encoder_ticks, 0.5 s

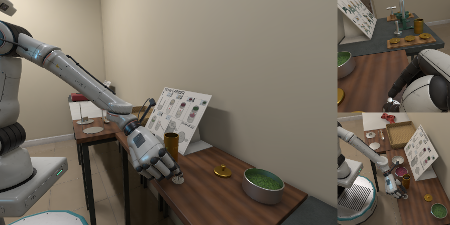R joints 0 11 118 -93 34 155, 718 -95 824, 66 13 -74, 19 -98 0, 3, tips 22 48 176, 22 83 178, 9 61 106, -14 57 94, -30 55 85. Torso joints 306. Camera 668 -581 1145, 3 97 -24, 100 -3 3
2048,2174,3396,993,2437,3814,3,22,48,176,22,83,178,9,61,106,-14,57,94,-30,55,85,306

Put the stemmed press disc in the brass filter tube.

2048,2162,3392,1020,2442,3781,0,22,58,174,25,71,175,9,61,101,-14,57,90,-30,55,82,306
